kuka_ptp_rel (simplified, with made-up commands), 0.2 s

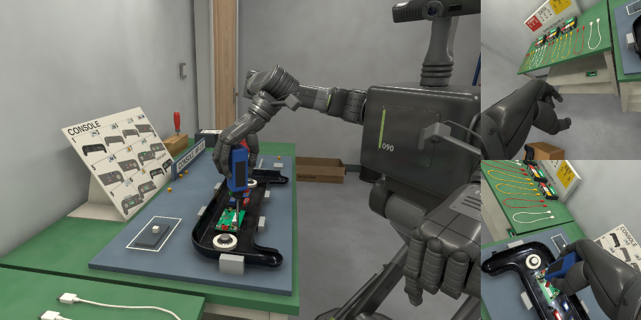R joints 105 35 -89 109 -114 87 -101, 502 -101 188, -1 -1 -100, 100 -8 -1, 36, tips 15 21 124, 20 71 126, 4 72 125, -13 72 119, -28 68 109. L joints -19 113 26 127 76 -55 58, 422 312 167, 0 0 -100, -100 0 0, 24, tips 15 -20 125, 15 -74 126, 6 -44 74, -10 -40 66, -21 -39 59. Torso joints 272. Base. Camera 755 470 428, -39 -86 -32, -91 41 1

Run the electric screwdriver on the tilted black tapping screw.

R: GRIP(20.9)
L: GRIP(24.5)
